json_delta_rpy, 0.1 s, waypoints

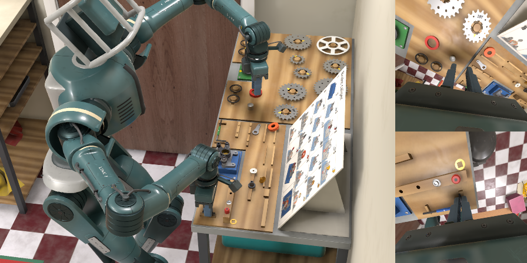R 381 -213 26, 0 0 -100, -1 -100 0, 5. L 466 242 112, -1 -1 -100, 33 -94 0, 24. Base. Camera 630 -1411 1428, -16 73 -67, 98 17 -5

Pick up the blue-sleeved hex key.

{"right": {"position": {"x": 8.1, "y": 11.6, "z": 30.0}, "rotation": {"roll": -0.5, "pitch": 0.3, "yaw": -0.5}, "grip": 0.06}, "left": {"position": {"x": -0.6, "y": 0.1, "z": 0.5}, "rotation": {"roll": 0.1, "pitch": 0.0, "yaw": 0.3}}, "base": {"forward": -0.1, "left": -0.1, "turn_left": 0.0}}
